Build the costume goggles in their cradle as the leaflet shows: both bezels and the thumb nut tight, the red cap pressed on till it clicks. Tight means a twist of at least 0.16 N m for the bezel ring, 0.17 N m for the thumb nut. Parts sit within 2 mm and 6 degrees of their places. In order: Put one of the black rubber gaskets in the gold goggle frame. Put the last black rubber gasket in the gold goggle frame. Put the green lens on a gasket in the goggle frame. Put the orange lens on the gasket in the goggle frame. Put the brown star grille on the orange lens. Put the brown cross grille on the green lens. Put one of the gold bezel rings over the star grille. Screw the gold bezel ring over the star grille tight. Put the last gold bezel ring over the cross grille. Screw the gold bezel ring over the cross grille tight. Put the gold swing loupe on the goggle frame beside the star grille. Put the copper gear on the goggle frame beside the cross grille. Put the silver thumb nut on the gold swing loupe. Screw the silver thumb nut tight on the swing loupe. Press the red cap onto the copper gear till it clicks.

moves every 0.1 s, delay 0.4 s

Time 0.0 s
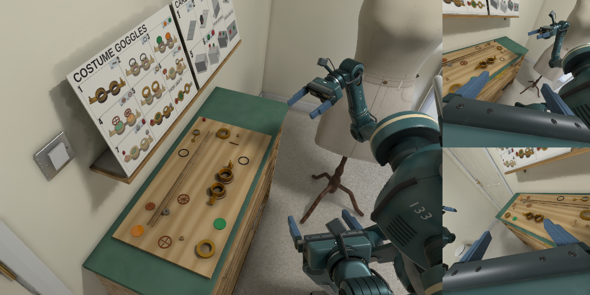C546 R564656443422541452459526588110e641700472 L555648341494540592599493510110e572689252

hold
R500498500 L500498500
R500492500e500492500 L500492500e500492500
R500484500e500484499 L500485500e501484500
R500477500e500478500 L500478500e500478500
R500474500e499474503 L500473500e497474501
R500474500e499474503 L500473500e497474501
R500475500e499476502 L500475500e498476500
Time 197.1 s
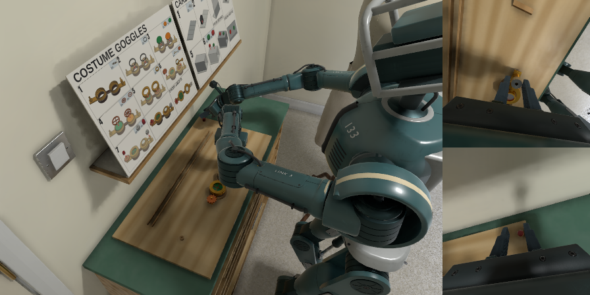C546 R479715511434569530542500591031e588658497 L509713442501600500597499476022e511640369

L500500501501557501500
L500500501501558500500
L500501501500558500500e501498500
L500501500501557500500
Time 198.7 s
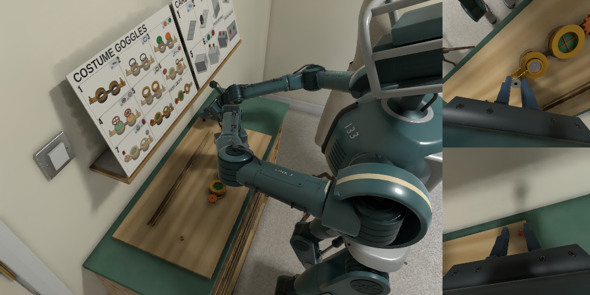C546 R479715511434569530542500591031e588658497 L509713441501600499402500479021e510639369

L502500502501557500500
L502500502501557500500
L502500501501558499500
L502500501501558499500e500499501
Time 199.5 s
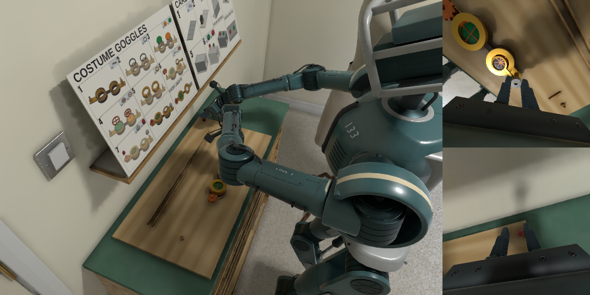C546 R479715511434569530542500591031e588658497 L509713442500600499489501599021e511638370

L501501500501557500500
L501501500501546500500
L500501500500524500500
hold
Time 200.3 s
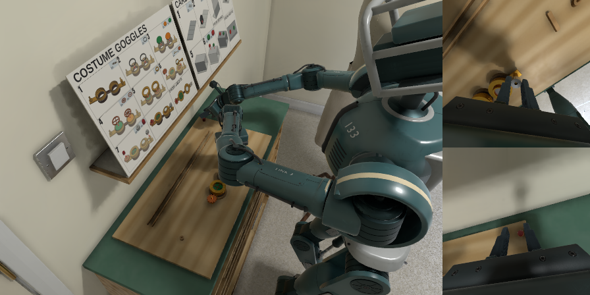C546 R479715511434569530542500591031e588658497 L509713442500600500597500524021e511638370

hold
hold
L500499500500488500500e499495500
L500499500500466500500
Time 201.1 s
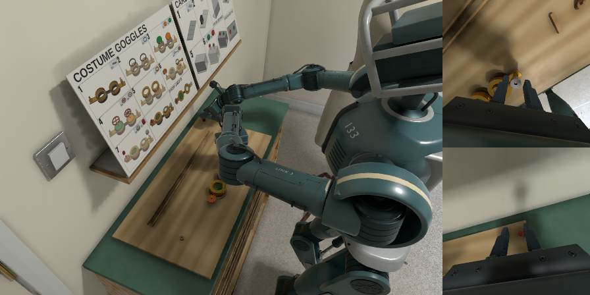C546 R479715511434569530542500591031e588658497 L509713442500600500594500535031e511638370

L500500500500443500500
L500500500500444499500e500500501
L500500500499443500500
L500500500499443500500
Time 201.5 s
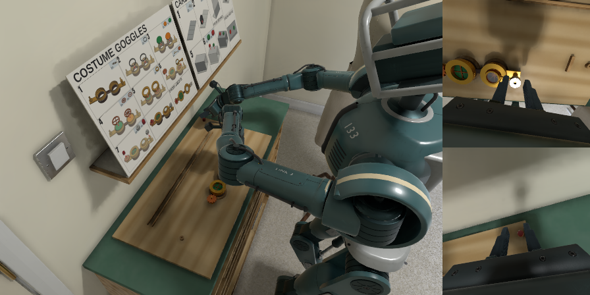C546 R479715511434569530542500591031e588658497 L509713442500600500540500592031e511638370

L500500500500444500500e500501501
L499500500500443500500
L500500500500443500500e499498500
L500500500499444499500
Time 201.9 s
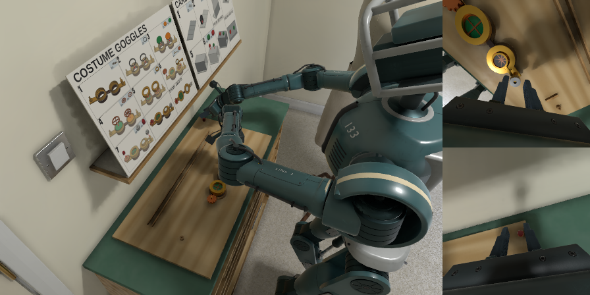C546 R479715511434569530542500591031e588658497 L509713442500600500460500592031e511638370

L500500500499443500500
L500500500500443500500e500500500
L501500500500443500500
L500500500500444500500
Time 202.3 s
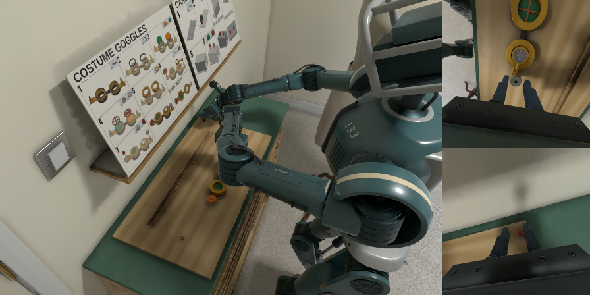C546 R479715511434569530542500591031e588658497 L509713442500600500406500534031e511638370

L500500500499443499500e501501501
L500500499499443499500
L500500499500444500500
L500501500500444500500e499500499
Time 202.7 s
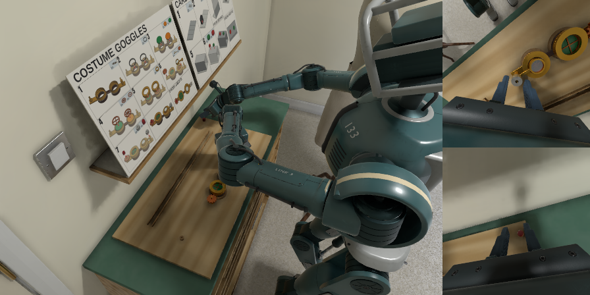C546 R479715511434569530542500591031e588658497 L509713442500600500411500455031e511638370

L500500500500444500500
L500500501499444500500
L500500500499443500500
L500500500500442500500e500500500
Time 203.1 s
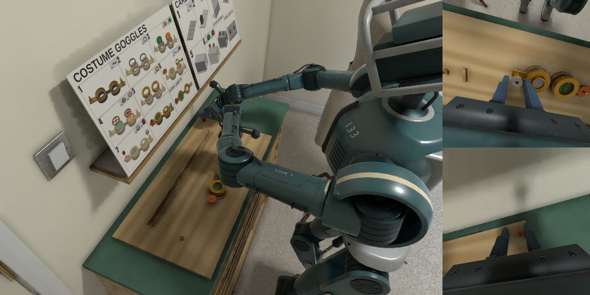C546 R479715511434569530542500591031e588658497 L509713442500600500472500404031e511639369

L500500500500443500500
L500500500500444500500
L500500500500455500500e500501501
L500499500500477500500
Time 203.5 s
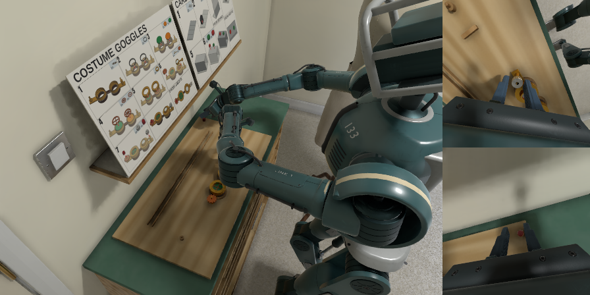C546 R479715511434569530542500591031e588658497 L509713442500600500551500414031e511640370

L500500500
hold
hold
L500500500500500500488
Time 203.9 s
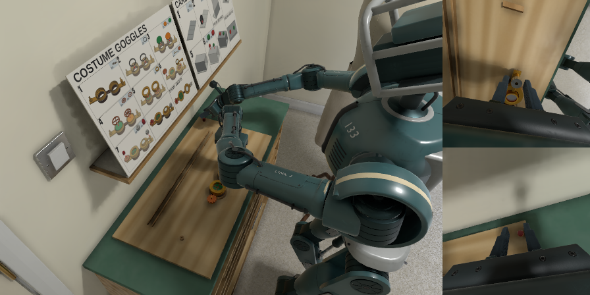C546 R479715511434569530542500591031e588658497 L509713442500600500594500467031e511640369

hold
hold
hold
L500500500500512500500
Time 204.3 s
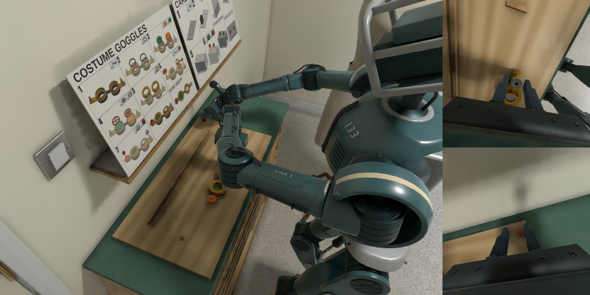C546 R479715511434569530542500591031e588658497 L509713442500600500595500468031e511640369

L500500500500534500500
L500500500500551500500e500497501
L500500500501556500500
L499500500501557500500
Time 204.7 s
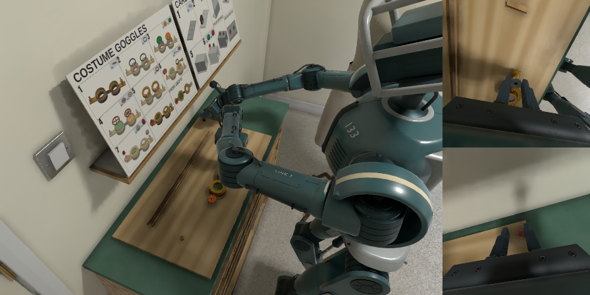C546 R479715511434569530542500591031e588658497 L509713442500600500594500467022e511640369

L500500500501556500500
L500500500500557501500e500496500
L500500501500556501500
L500500501500557500500
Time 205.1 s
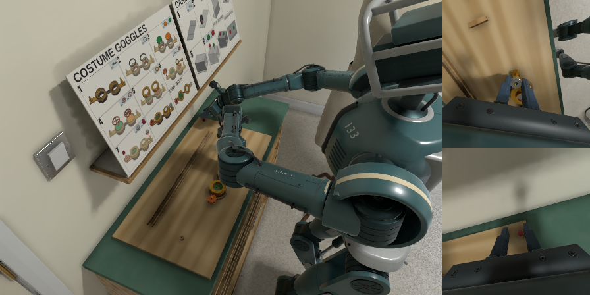C546 R479715511434569530542500591031e588658497 L509713442500600500550500414022e511639369

L500500501501557499500
L500500502501557500500e500498500
L501500502501557500500
L501500502501557500500
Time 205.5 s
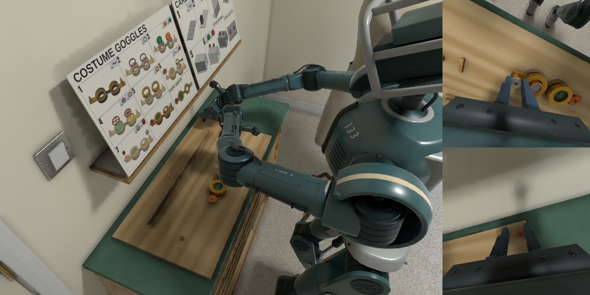C546 R479715511434569530542500591031e588658497 L509713442500600500472499404021e511639369

L501500502501557500500e500498500
L501500502501557500500
L502500502501557499500
L502500503501557499500e501499502
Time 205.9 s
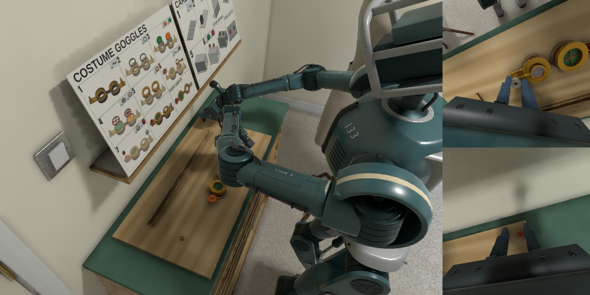C546 R479715511434569530542500591031e588658497 L509713441500600499411500455021e511639369

L502500503501557499500
L503500502501557500500
L503500502502557500500
L503500502501556499500e500498500
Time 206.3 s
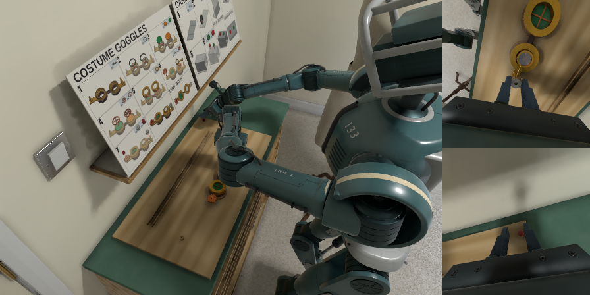C546 R479715511434569530542500591031e588658497 L508713441500600499406500534021e511639369

L502500502501557499500
L502500502501557500500
L502500502501558499500
L502500501501556499500e500498501
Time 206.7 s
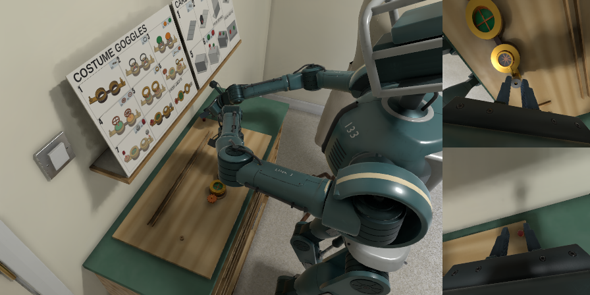C546 R479715511434569530542500591031e588658497 L508713441500600500461500592021e511639369

L502500501501557499500
L501500501501557500500
L501501501501557500500
L501501501501544500500e500498500
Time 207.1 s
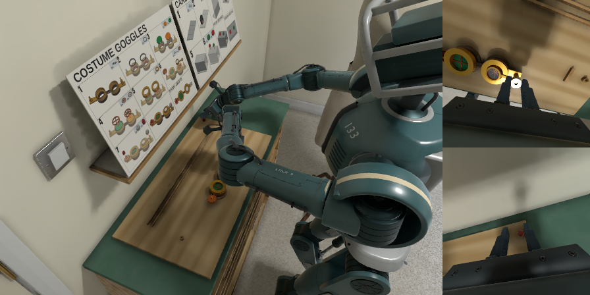C546 R479715511434569530542500591031e588658497 L509713442500600499541501591021e511639370

L501500500501523500500
L500500500
hold
hold
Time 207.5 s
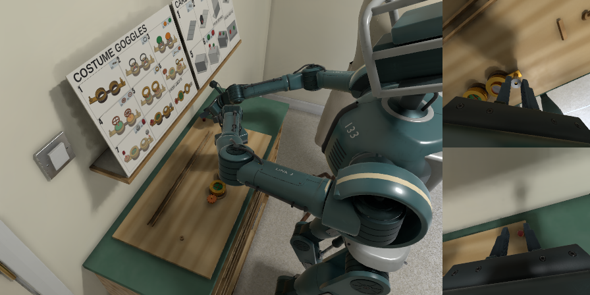C546 R479715511434569530542500591031e588658497 L509713442500600500594500534021e511638370

L500500500500500500510
hold
hold
hold
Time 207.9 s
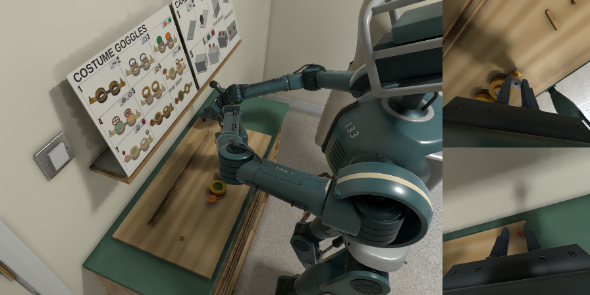C546 R479715511434569530542500591031e588658497 L509713442500600500597500523021e511638370

L500500500500487500500
L500500500500466500500
L500500500500450500500
L500500500500444500500e500501501
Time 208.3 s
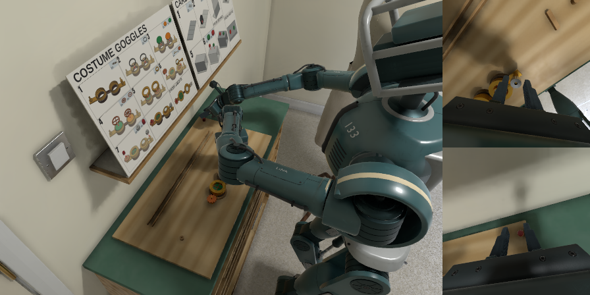C546 R479715511434569530542500591031e588658497 L509713442500600500597500523031e511638370

L500500500500443499500
L500500500500443499500e499498500
L500501500499443500500
L500500501499443500500
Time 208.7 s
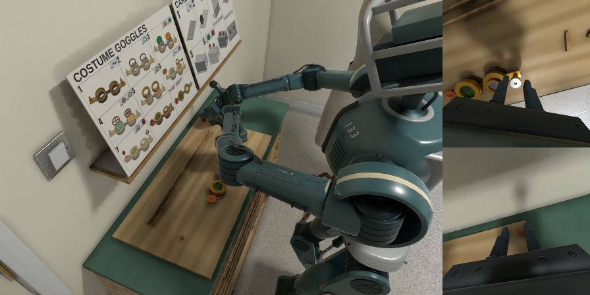C546 R479715511434569530542500591031e588658497 L509713442500600500580500560031e511638370

L500500500500443500500e500500500
L499500499500443500500
L500500500500443500500
L500500500499443500500e501501501
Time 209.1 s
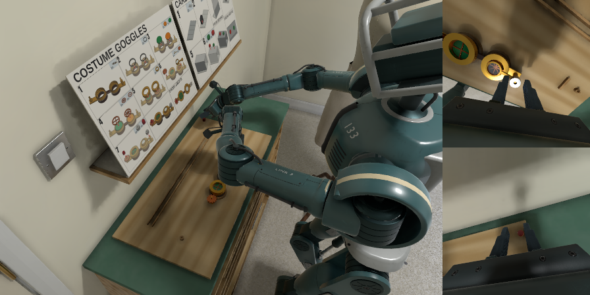C546 R479715511434569530542500591031e588658497 L509714442500600500501500600031e510638370

L500500500500443500500
L500500500500443500500e500499501
L500500500500443499500
L500500500500443499500
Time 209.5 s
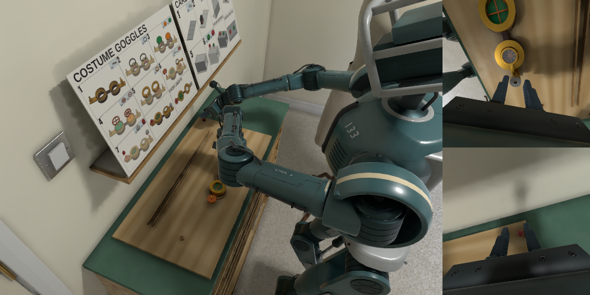C546 R479715511434569530542500591031e588658497 L509714442499600501427499569031e511639369

L500500500500444500500e500500500
L500500499499444500500
L500500500499444500500
L500500500500443500500e500499500
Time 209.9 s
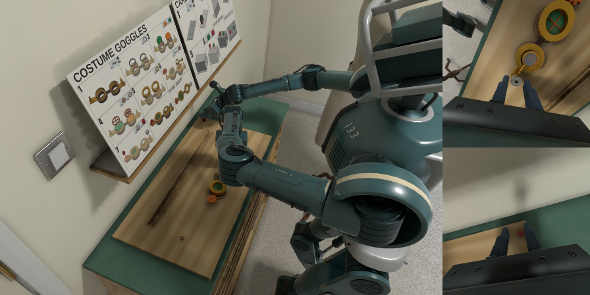C546 R479715511434569530542500591031e588658497 L509713442500600500400500494031e511639370

L500500500500443500500
L500500500500444500500
L500500500500444500500
L500500500500444500500e500500500
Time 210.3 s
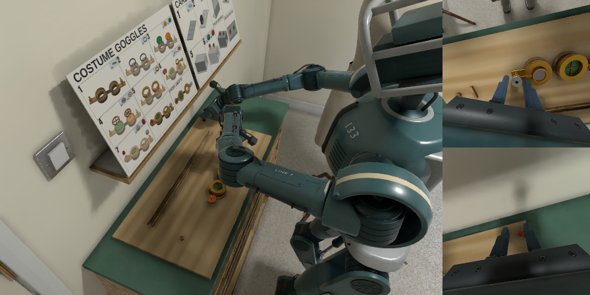C546 R479715511434569530542500591031e588658497 L509713442499600499428499430031e511639370

L500500500500443500500
L500500500500443500500
L500500500500443500500e500501499
L500500500500443500500
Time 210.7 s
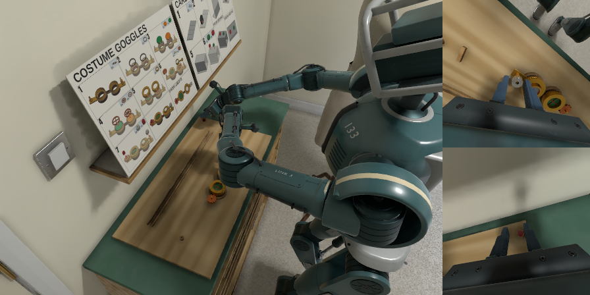C546 R479715511434569530542500591031e588658497 L509713442499600499512499401031e511640370

L500500500500455500500
L500500500500478500500
L500500500500494500500
hold
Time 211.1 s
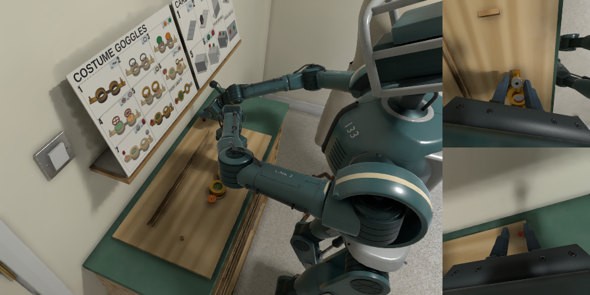C546 R479715511434569530542500591031e588658497 L509713442500600499581500441031e511640369

hold
L500500500500500500488
hold
hold
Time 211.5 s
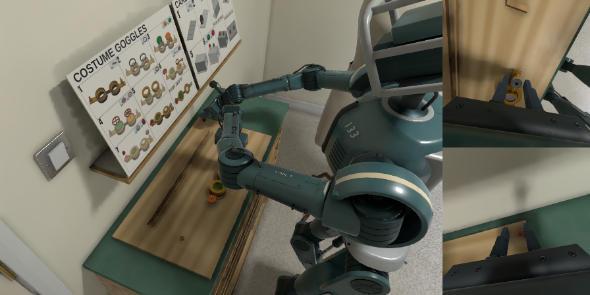C546 R479715511434569530542500591031e588658497 L509713442500600500595500468031e511641369

hold
L500500500500513500500
L500500500500534500500e500496502
L500500500500550500500
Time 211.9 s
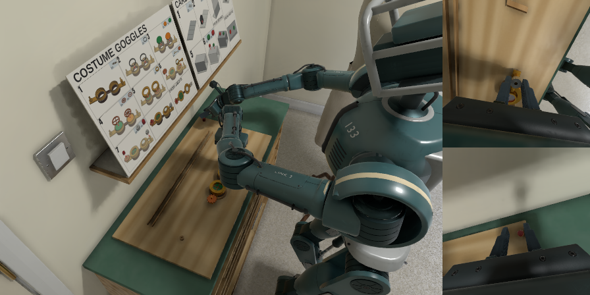C546 R479715511434569530542500591031e588658497 L509713442500600500595500468022e511641369

L500500500500556500500
L499500500501557500500
L499500500501557499500e499497500
L500500500500556499500
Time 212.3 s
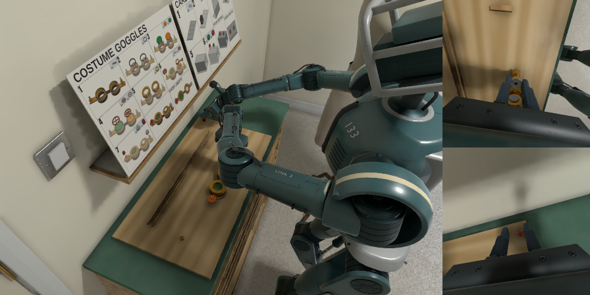C546 R479715511434569530542500591031e588658497 L509713442500600499580500441022e511640369

L500500500500557500500
L500500501501557500500
L500500501501557500500e500498501
L500500502501557500500
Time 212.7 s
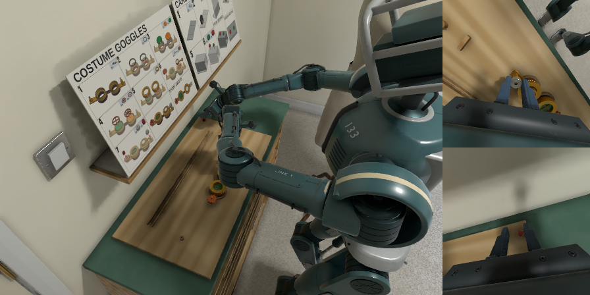C546 R479715511434569530542500591031e588658497 L509713442501600500512499401022e511640369

L501500502501557500500
L501500501500556500500e500497500
L501500502500557500500
L501501502501557499500
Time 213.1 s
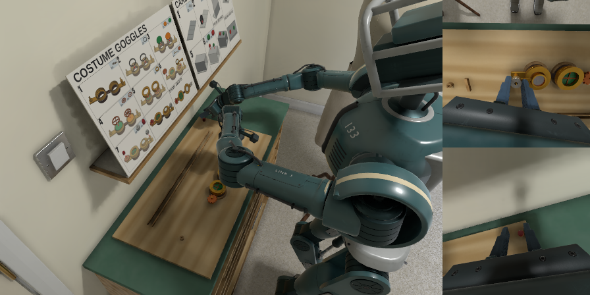C546 R479715511434569530542500591031e588658497 L509713441500600499436499424021e511640369

L502500502501557499500e500498499
L502500502501556500500
L502500502501557500500
L502500502501557499500
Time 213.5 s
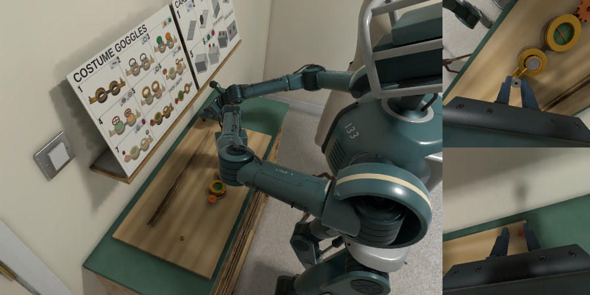C546 R479715511434569530542500591031e588658497 L509714441500600499400499495021e511639370

L502501502501557499500e500498500
L502501501501556500500
L502501501501557500500
L502501501500557499500
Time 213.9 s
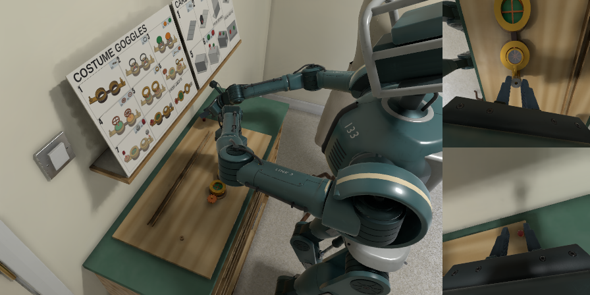C546 R479715511434569530542500591031e588658497 L508714442500600499428500569021e511639370

L502501501500557499500e501499501
L502501501501557500500
L502501501501558500500
L502501501501557499500
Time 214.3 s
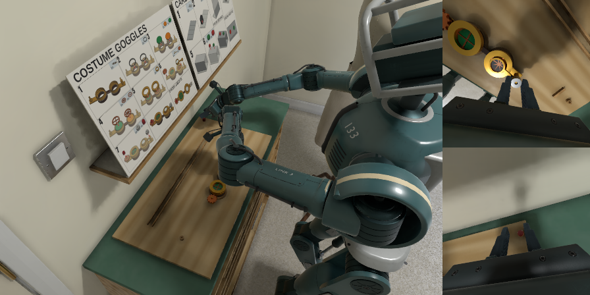C546 R479715511434569530542500591031e588658497 L508714442500600500500500600021e511638370

L502501501500557499500e501499501
L502501501500544499500
L501501500500523500500
hold
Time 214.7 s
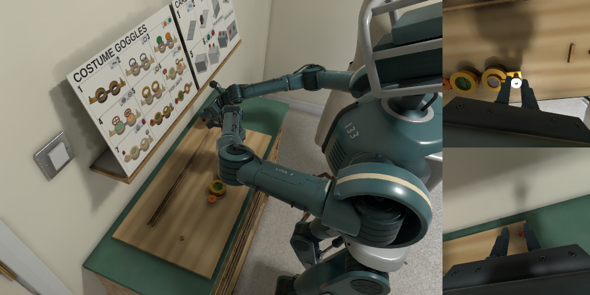C546 R479715511434569530542500591031e588658497 L509714442499600500574501568021e511638370

hold
L501501501500499499510
hold
hold
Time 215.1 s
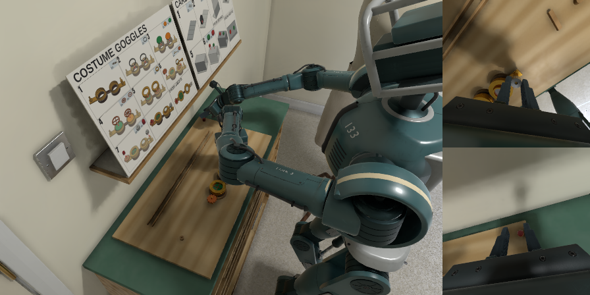C546 R479715511434569530542500591031e588658497 L509714442500600499597501523021e511638370

hold
L500499499501496500500
L500500499500478500500
L499500500500457501500e500500501
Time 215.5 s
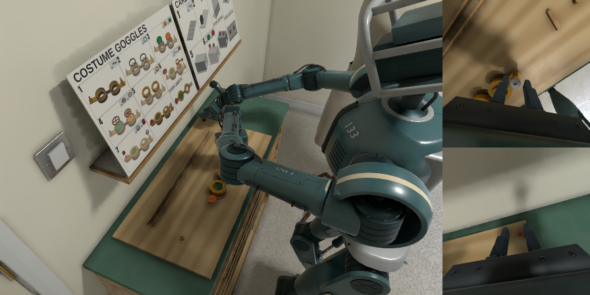C546 R479715511434569530542500591031e588658497 L509714442500600499597500523031e511638370

L500500501500446501500
L500499500500443501500e499497499
L500500499500443500500
L499500500500443500500
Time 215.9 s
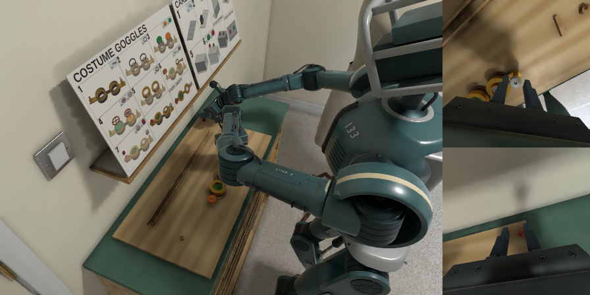C546 R479715511434569530542500591031e588658497 L509714442500600500590500543031e511639370

L500500500500444500500e501501502
L500500500500443500500
L500500500500443500500
L500501500500443500500e500499501
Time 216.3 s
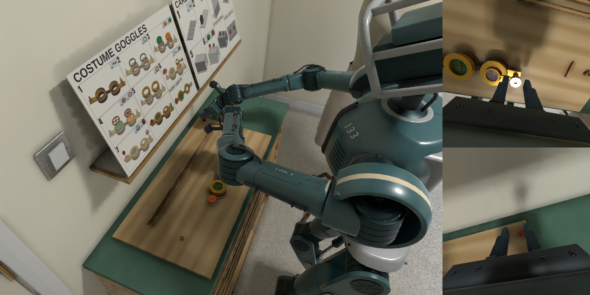C546 R479715511434569530542500591031e588658497 L509714442499600500531500595031e511638370

L500500500500443500500
L500500500500444501500
L500500500500444500500
L500500500500444500500e501500501
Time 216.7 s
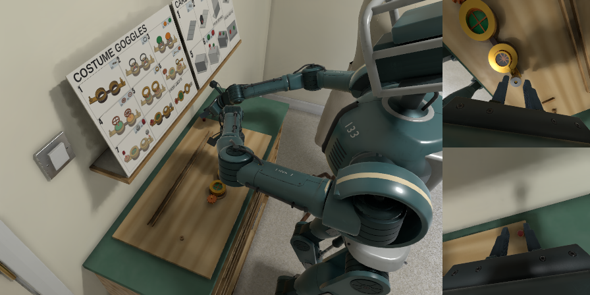C546 R479715511434569530542500591031e588658497 L509714442499600500451500587031e511639370

L500500500500443500500
L500500500500443500500
L501500499500443500500e500501501
L500500499500444500500
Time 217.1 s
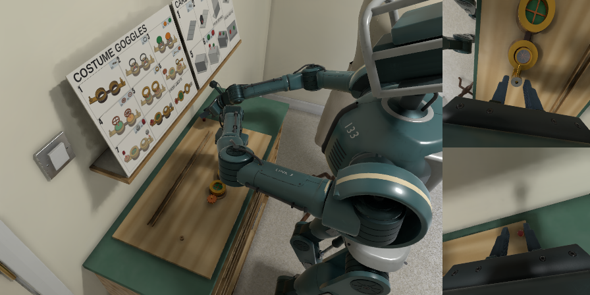C546 R479715511434569530542500591031e588658497 L509714442499600500403499524031e511639370

L500500500500443500500
L500500500500443500500e500501500
L500500500500444500500
L500500501500444500500
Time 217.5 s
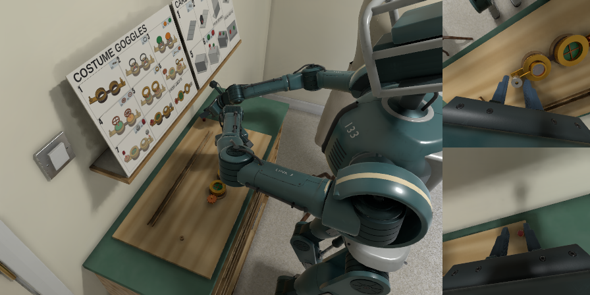C546 R479715511434569530542500591031e588658497 L509714442499600499416498446031e511640370

L500500500500443500500e500501499
L500500500500443500500
L500500500500444500500
L500500500500443500500e500501501
